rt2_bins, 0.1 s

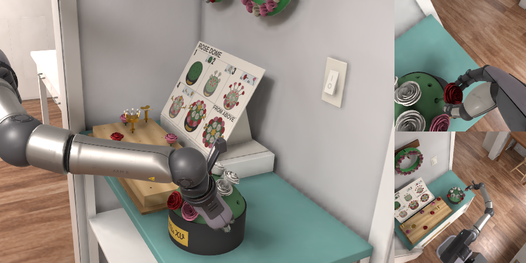R 444 -528 983, 31 76 -57, 39 -65 -65, 36, tips 13 14 104, 20 62 105, 6 62 105, -8 36 47. Base. Camera 35 -1230 1503, 42 82 -39, 89 -45 3

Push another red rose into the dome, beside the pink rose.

0 129 129 127 128 128 128 189 128 128 128 128 128 128 128 128 128 128 128 128 128 128 128
